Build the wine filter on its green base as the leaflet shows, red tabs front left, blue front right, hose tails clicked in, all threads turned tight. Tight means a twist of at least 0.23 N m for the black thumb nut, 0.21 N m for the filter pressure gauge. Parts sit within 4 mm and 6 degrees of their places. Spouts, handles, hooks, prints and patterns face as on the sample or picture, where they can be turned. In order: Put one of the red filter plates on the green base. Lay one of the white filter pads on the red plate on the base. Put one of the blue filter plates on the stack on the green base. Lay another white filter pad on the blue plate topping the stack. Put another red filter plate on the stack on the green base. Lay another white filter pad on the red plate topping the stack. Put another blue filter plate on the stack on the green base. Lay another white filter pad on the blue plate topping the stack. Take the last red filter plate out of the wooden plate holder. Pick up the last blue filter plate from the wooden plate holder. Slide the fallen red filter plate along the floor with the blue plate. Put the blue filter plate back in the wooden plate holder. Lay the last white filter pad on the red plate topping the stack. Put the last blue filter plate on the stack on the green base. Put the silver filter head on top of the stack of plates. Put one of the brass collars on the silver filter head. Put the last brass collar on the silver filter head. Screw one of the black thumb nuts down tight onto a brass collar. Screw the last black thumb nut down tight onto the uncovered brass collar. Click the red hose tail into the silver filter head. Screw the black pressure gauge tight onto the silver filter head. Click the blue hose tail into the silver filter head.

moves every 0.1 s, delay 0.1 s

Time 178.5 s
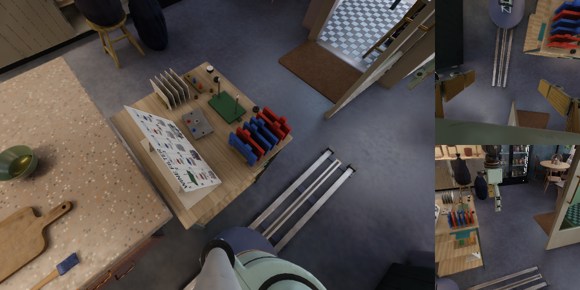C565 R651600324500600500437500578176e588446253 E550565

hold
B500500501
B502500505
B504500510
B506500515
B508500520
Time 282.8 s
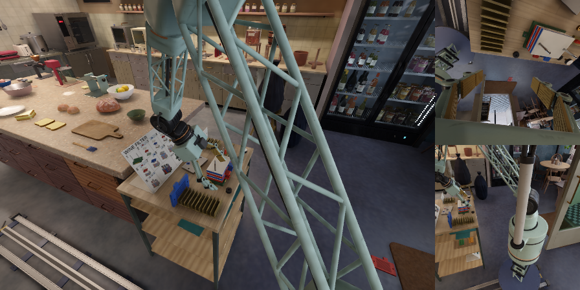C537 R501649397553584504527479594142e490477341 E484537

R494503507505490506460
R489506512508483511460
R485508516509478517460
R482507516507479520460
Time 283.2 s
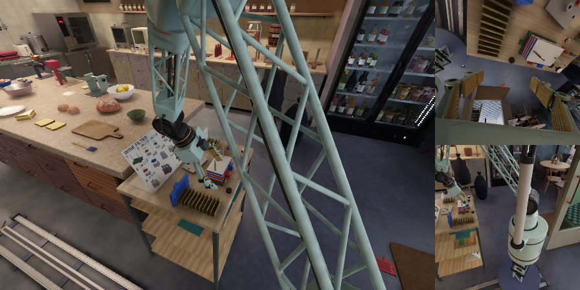C537 R499651401545588517515474595131e493474337 E484537

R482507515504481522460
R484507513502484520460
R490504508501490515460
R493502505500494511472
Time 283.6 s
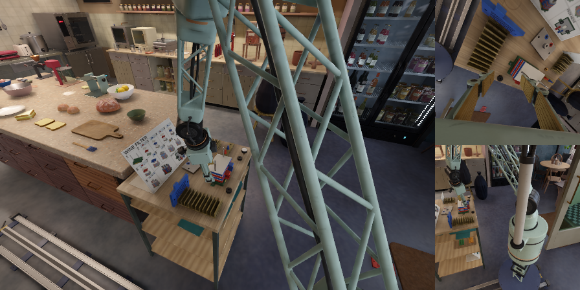C537 R491654407513594532496469595073e504468335 E484537

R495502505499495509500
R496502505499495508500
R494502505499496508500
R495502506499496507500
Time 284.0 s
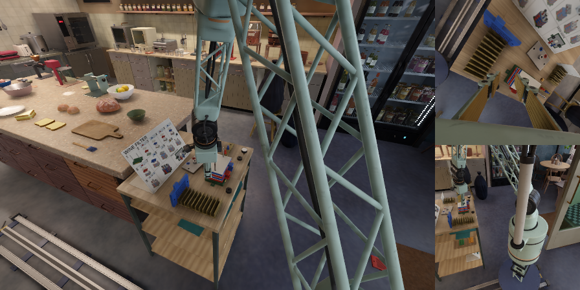C537 R489655409498595532493468595045e510468337 E484537

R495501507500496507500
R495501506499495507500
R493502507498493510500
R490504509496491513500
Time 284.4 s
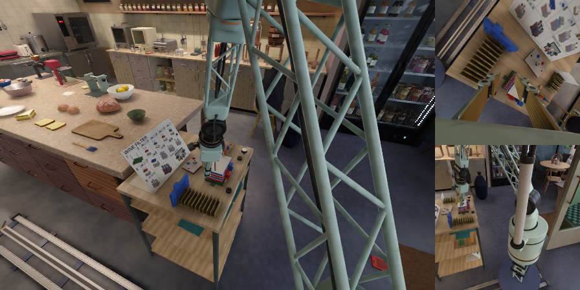C537 R487656412486594530490468594045e515469340 E484537

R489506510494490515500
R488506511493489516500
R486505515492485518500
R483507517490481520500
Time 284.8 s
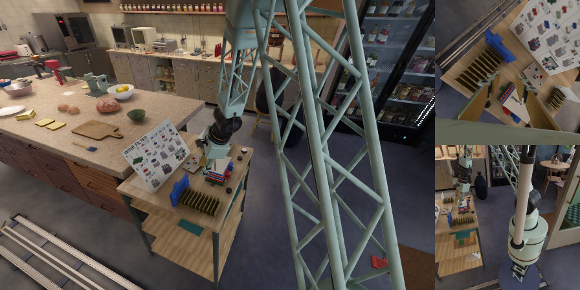C537 R482658416465591520482473595045e523474350 E484537

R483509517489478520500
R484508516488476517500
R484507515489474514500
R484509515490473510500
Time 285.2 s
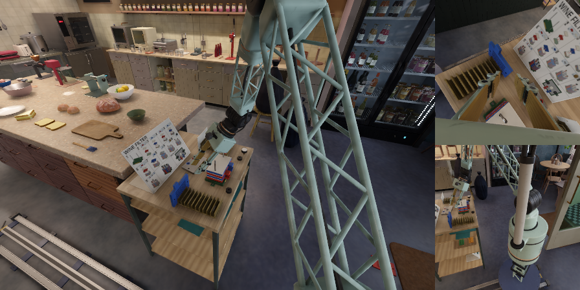C537 R475661422442581491459481589045e531491371 E484537

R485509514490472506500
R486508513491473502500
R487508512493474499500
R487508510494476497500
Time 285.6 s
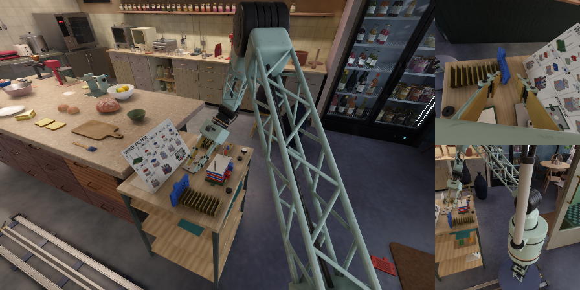C537 R469664428448572455427489567045e525515389 E484537

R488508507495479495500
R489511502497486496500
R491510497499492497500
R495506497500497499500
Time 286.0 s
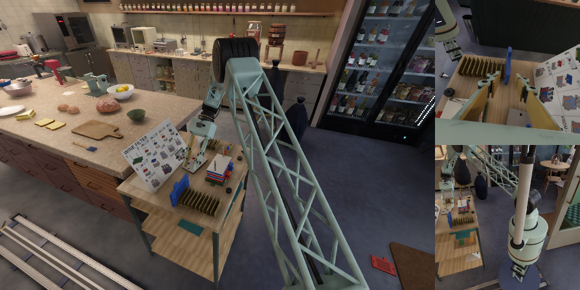C537 R465667431469571436410499543045e512533396 E484537

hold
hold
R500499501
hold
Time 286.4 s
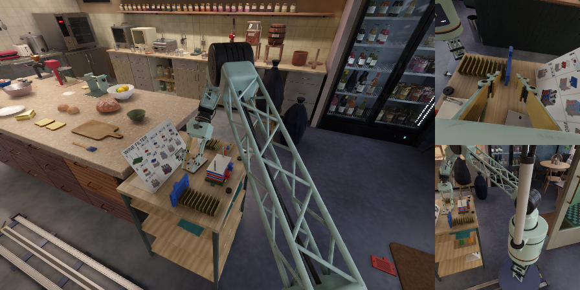C537 R464669431472571435408500540045e510534397 E484537

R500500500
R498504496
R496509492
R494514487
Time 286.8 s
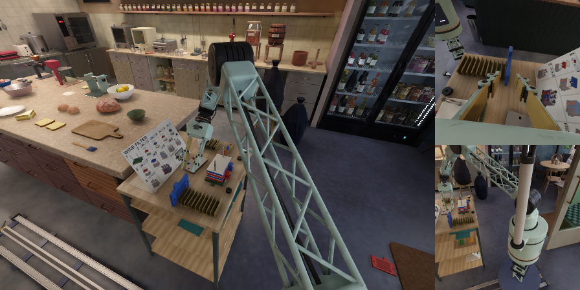C537 R463670430472571435408500540045e510534397 E484537

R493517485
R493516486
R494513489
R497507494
